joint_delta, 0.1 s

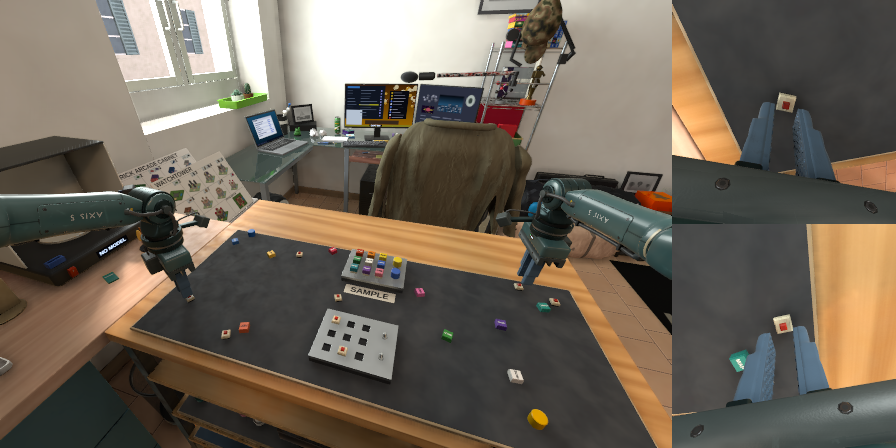R joints 86 35 -96 34 -85 83 -82, 608 -423 53, -1 0 -100, 98 -18 -1, 18. L joints 102 45 -124 72 -73 69 -21, 546 355 48, -1 1 -100, -67 -74 0, 18. Torso joints 366. Base. Camera 119 3 495, 84 3 -53, 3 -100 0

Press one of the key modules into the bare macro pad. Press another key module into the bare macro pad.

R486494501489501488500500 L489498499499497489511500 B500500500
